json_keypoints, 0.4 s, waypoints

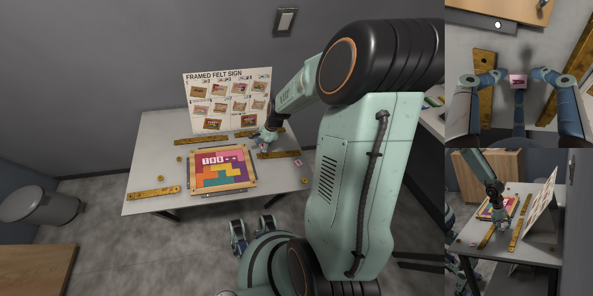R 429 -65 15, 2 0 -100, 94 -34 2, 48, tips 0 -32 146, 28 16 146, -27 16 146. Base. Camera 44 200 656, 52 -7 -85, -14 -99 0
{"arm": {"points": [426.7, -64.9, 134.9, 396.8, -53.0, 14.5, 460.7, -76.3, 15.5], "thumb": [0.0, -32.2, 146.4], "index": [27.6, 16.2, 146.4], "middle": [-27.4, 16.1, 146.5]}, "base": [0.0, 0.0, 0.000]}

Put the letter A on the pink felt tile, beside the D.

{"arm": {"points": [426.7, -64.9, 135.1, 411.6, -58.4, 14.8, 445.9, -70.9, 15.4], "thumb": [0.0, -17.7, 146.5], "index": [15.9, 9.2, 146.6], "middle": [-15.7, 9.1, 146.6]}, "base": [-0.1, 0.1, 0.000]}
